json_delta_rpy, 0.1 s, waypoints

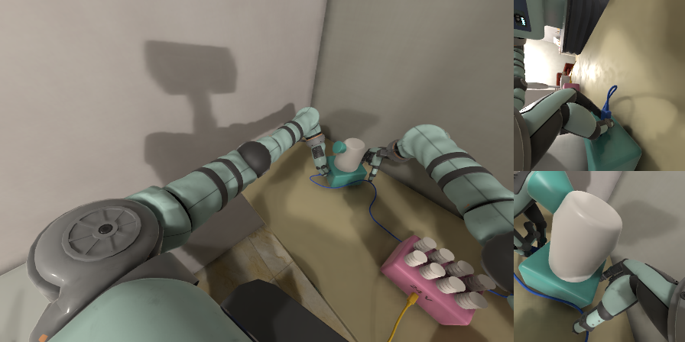R 665 -5 866, -24 10 -97, 85 49 -16, 53, tips 13 -9 104, 13 75 106, 6 37 62. L 609 112 842, 29 -41 -86, 85 52 5, 1, tips 21 -31 103, 13 -53 105, 6 -38 53. Base. Head 35 42. Camera 137 48 1349, 50 43 -75, 57 -82 -8

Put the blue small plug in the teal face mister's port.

{"right": {"position": {"x": -0.3, "y": 2.6, "z": -0.1}, "rotation": {"roll": 0.2, "pitch": -0.2, "yaw": 1.0}, "grip": 0.65, "thumb": {"thumb_x": -0.1, "thumb_y": 0.1, "thumb_z": 0.0}, "index": {"index_x": 2.3, "index_y": 0.3, "index_z": 0.2}, "middle": {"middle_x": 0.0, "middle_y": 0.0, "middle_z": -0.8}}, "left": {"position": {"x": 0.2, "y": -0.7, "z": -1.4}, "rotation": {"roll": -0.1, "pitch": 0.2, "yaw": 0.0}, "grip": 0.00, "thumb": {"thumb_x": -0.2, "thumb_y": -29.5, "thumb_z": -15.9}, "index": {"index_x": 6.4, "index_y": 32.1, "index_z": -17.5}, "middle": {"middle_x": -0.1, "middle_y": 0.9, "middle_z": 0.9}}, "base": {"forward": 0.0, "left": 0.1, "turn_left": 0.0}, "head": {"pan": -0.1, "tilt": 0.1}}
